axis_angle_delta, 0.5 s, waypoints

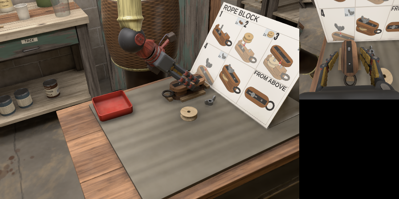R 495 93 78, -22 66 -72, 95 31 0, 78. Camera 1369 -144 621, -81 9 -57, 16 99 -7

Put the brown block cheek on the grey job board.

position: 0.0 0.0 0.0; rotation: -0.47 -0.88 0.03 0.4; gripper: 2.7
